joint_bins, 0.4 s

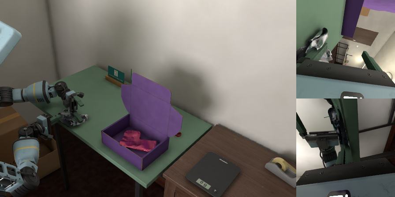R joints 62 -6 -82 81 -52 -54 -6, 490 210 14, 88 47 -9, -7 -5 -100, 2. L joints 63 31 -30 79 -66 62 14, 594 131 71, 21 -96 -19, 4 -19 98, 109. Torso joints 375. Base. Camera 279 -1079 1000, 42 71 -56, 87 -48 5

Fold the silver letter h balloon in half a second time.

129 129 129 133 132 127 122 33 128 128 128 128 128 128 128 255 128 128 128 128
